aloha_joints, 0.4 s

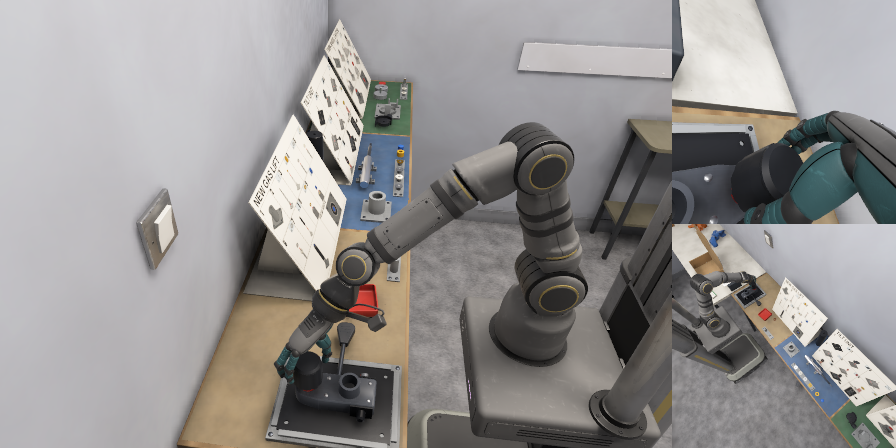R joints -4 13 12 117 37 19 -56, 479 163 97, 1 -1 -100, 79 62 0, 60, tips 13 3 104, 20 76 105, 6 76 105. Torso joints 450. Base. Camera 371 668 807, 9 -79 -61, -99 -12 1
[-0.063, 0.235, 0.205, 2.038, 0.639, 0.326, -0.974, 0.75, 0.013, 0.003, 0.104, 0.020, 0.076, 0.105, 0.006, 0.076, 0.105, 0.450, 0.000, 0.000, 0.000]

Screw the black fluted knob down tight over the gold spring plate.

[0.121, 0.525, 0.317, 1.639, 0.604, 0.994, -1.783, 0.74, 0.013, 0.003, 0.104, 0.020, 0.076, 0.105, 0.006, 0.075, 0.105, 0.451, 0.000, 0.000, 0.000]
